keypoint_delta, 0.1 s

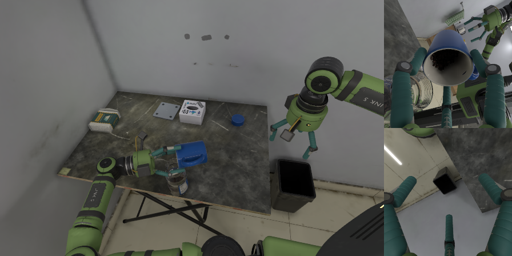R 272 495 389, 0 100 0, -98 0 21, 102. L -68 566 402, 98 1 20, 1 -100 0, 78. Camera 1514, -4 73 68, 100 5 0

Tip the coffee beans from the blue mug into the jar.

R500500500 L495519498486476498511456503
